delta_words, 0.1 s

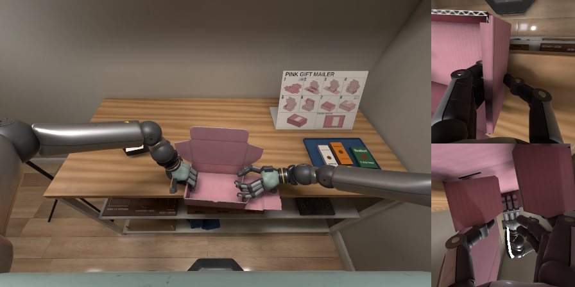R 99 640 334, -93 35 9, -15 -13 -98, 37, tips 0 -24 143, 23 54 147, 0 30 146, -23 30 146. L -115 688 337, 25 97 -3, -96 25 8, 4, tips 0 8 141, 23 -14 146, 0 -13 146, -23 -13 146. Base. Camera 719, 0 78 63, 100 0 0

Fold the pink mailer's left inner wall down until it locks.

R right 2 down 8 tipnear 1 open 5t500494501i500499500m500499500r500499500 L left 1 away 1 close 4t500489495i500513495m500512495r500511496 B500500500
